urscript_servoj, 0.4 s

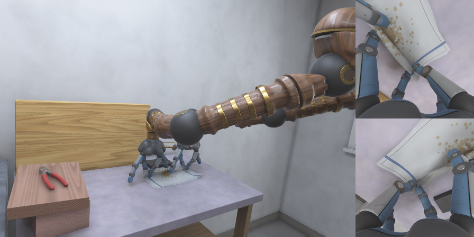R joints -52 66 72 39 -61 -82 2, 750 212 915, 0 0 -100, 97 23 0, 0, tips 0 -6 180, 116 0 177, 0 12 179, -124 0 174. L joints 58 63 -88 79 63 -87 34, 728 449 915, 0 0 -100, -97 -23 0, 0, tips 0 2 180, 117 0 177, 0 -16 179, -116 0 177. Torso joints 470. Camera -236 1004 1385, 80 -57 -16, -56 -82 11
servoj([-0.9162, 1.1541, 1.2520, 0.6757, -1.0676, -1.4306, 0.0387]) # right
rq_move(255) # right
set_thumb([0.000, -0.006, 0.180]) # right
set_index([0.116, 0.000, 0.177]) # right
set_middle([0.000, 0.012, 0.179]) # right
set_ring([-0.124, 0.000, 0.174]) # right
servoj([1.0132, 1.0979, -1.5339, 1.3707, 1.0987, -1.5112, 0.5975]) # left
rq_move(255) # left
set_thumb([0.000, 0.002, 0.180]) # left
set_index([0.117, 0.000, 0.177]) # left
set_middle([0.000, -0.016, 0.179]) # left
set_ring([-0.116, 0.000, 0.177]) # left
set_torso([0.470])

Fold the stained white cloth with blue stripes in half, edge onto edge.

servoj([-1.0178, 1.1492, 1.2913, 0.8621, -1.0739, -1.4913, -0.0379]) # right
set_thumb([0.000, 0.026, 0.155]) # right
set_middle([0.000, -0.032, 0.143]) # right
set_ring([-0.129, 0.000, 0.171]) # right
servoj([1.0638, 1.1060, -1.5344, 1.4679, 1.1034, -1.5547, 0.6336]) # left
set_thumb([0.000, -0.030, 0.156]) # left
set_index([0.116, 0.000, 0.177]) # left
set_middle([0.000, 0.028, 0.145]) # left
set_ring([-0.115, 0.000, 0.177]) # left
set_torso([0.468])
